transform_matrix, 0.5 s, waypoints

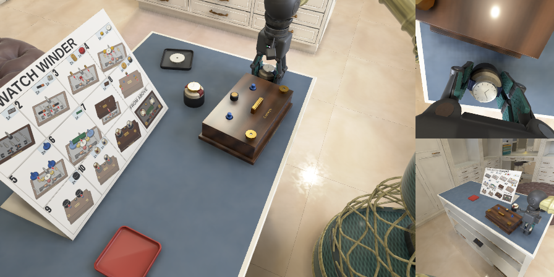R 601 -281 25, 0 1 -100, 87 -50 -1, 57. Base. Camera 768 517 653, 0 -65 -76, -100 -4 3
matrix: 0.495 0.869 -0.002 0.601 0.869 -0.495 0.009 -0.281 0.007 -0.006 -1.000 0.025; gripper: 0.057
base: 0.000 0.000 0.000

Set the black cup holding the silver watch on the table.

matrix: 0.495 0.869 0.003 0.601 0.869 -0.495 0.010 -0.281 0.010 -0.003 -1.000 0.021; gripper: 0.076
